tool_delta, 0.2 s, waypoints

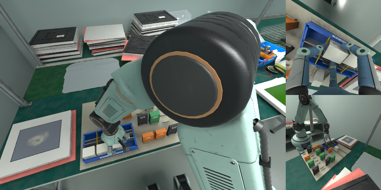R -123 614 227, 0 100 -1, -96 0 -26, 43, tips 0 -28 147, 27 15 147, -25 14 146. Base. Camera 1437, 0 75 66, 100 0 0

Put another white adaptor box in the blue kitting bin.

R500500502500501500511t500492500i506504500m493504500 B500500500
